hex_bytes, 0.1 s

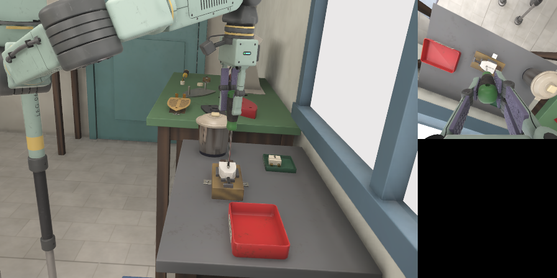R 68 206 793, 0 100 0, -40 0 92, 28. Base. Camera 1123, 2 35 94, 100 -6 0

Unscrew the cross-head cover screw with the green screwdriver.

7F48037DA7E8802843D87800800800
